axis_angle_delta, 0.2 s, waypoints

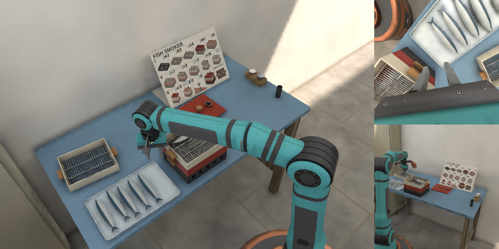R 552 406 955, 0 -1 -100, 26 97 -1, 38. Base. Camera -237 556 1933, 65 -24 -72, -38 -92 -3

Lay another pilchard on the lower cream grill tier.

position: -1.8 3.5 -3.9; rotation: 0.04 0.00 1.00 13.5
base: 0.0 0.0 0.0
